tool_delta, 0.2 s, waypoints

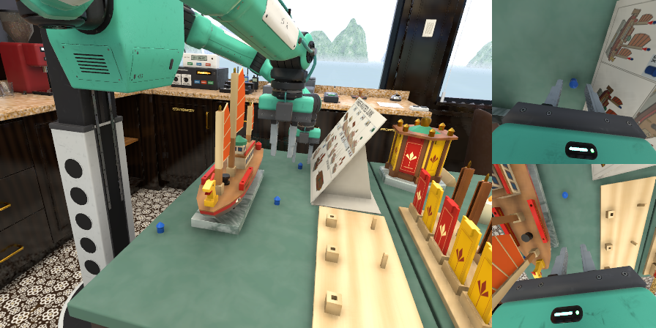R 90 200 602, 0 100 0, 97 0 -23, 26. L 224 363 996, 0 100 0, 98 0 -21, 45. Base. Camera 1200, 2 36 93, 100 -4 0

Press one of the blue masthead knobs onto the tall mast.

R501500499501499501499 L499500520500500499500 B500500500
